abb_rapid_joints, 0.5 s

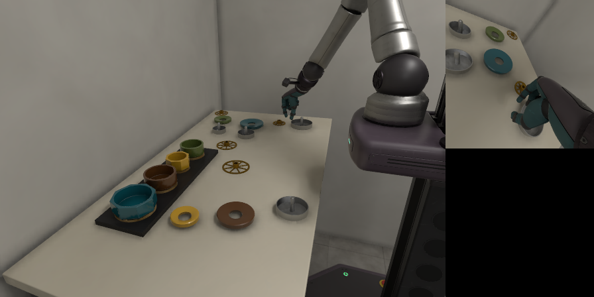R joints 70 42 21 112 32 -10 -48, 392 -375 74, 0 1 -100, 72 -69 -1, 11, tips 15 28 125, 15 65 125, 6 43 74, -10 40 66, -22 39 60. Torso joints 728. Base. Camera 191 835 490, 36 -83 -42, -93 -38 -5
MoveAbsJ [69.8,42.2,21.3,111.9,32.1,-9.7,-47.8], vmax, fine, tool0;
g_MoveTo 11.4;
Set_thumb [15.0,27.9,124.5];
Set_index [15.3,65.2,125.3];
Set_middle [6.2,43.3,73.8];
Set_ring [-10.4,40.3,65.9];
Set_little [-21.6,38.5,59.8];
Set_torso [727.8];
Set_base [0.0,0.0,0.0];

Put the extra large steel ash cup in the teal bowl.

MoveAbsJ [75.6,45.1,17.5,104.9,30.5,-5.5,-47.0], vmax, fine, tool0;
g_MoveTo 11.2;
Set_thumb [15.0,28.0,124.5];
Set_index [14.8,65.4,125.8];
Set_middle [6.1,43.3,73.7];
Set_ring [-10.1,39.7,66.7];
Set_little [-21.2,38.4,59.8];
Set_base [0.0,-0.1,0.0];
